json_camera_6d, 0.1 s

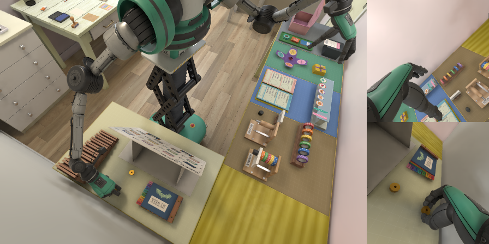R -325 310 860, -1 52 85, 82 49 -29, 17, tips 15 32 124, 23 64 125, 6 65 126, -10 41 57, -21 41 52. L 539 -261 691, -5 49 87, -78 -56 27, 96, tips 15 12 123, 21 -106 124, 4 -106 125, -13 -107 122, -28 -104 102. Base. Camera 1739, 5 -49 -87
{"right": {"position": [-0.325, 0.310, 0.860], "rotation": [0.571, -0.698, 0.432, 0.821, 0.494, -0.287], "gripper": 0.017, "thumb": [0.015, 0.032, 0.124], "index": [0.023, 0.064, 0.125], "middle": [0.006, 0.065, 0.126], "ring": [-0.010, 0.041, 0.057], "little": [-0.021, 0.041, 0.052]}, "left": {"position": [0.539, -0.261, 0.691], "rotation": [-0.620, 0.667, -0.413, -0.783, -0.561, 0.269], "gripper": 0.096, "thumb": [0.015, 0.012, 0.123], "index": [0.021, -0.106, 0.124], "middle": [0.004, -0.106, 0.125], "ring": [-0.013, -0.107, 0.122], "little": [-0.028, -0.104, 0.102]}, "base": [0.000, 0.000, 0.000]}

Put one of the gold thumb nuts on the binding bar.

{"right": {"position": [-0.315, 0.302, 0.841], "rotation": [0.570, -0.698, 0.432, 0.821, 0.493, -0.287], "gripper": 0.003, "thumb": [0.016, 0.041, 0.121], "index": [0.023, 0.061, 0.124], "middle": [0.006, 0.060, 0.124], "ring": [-0.011, 0.042, 0.056], "little": [-0.021, 0.041, 0.051]}, "left": {"position": [0.539, -0.262, 0.692], "rotation": [-0.620, 0.667, -0.413, -0.783, -0.561, 0.269], "gripper": 0.096, "thumb": [0.015, 0.012, 0.123], "index": [0.021, -0.106, 0.124], "middle": [0.004, -0.106, 0.125], "ring": [-0.013, -0.107, 0.122], "little": [-0.028, -0.104, 0.102]}, "base": [0.000, 0.000, 0.000]}
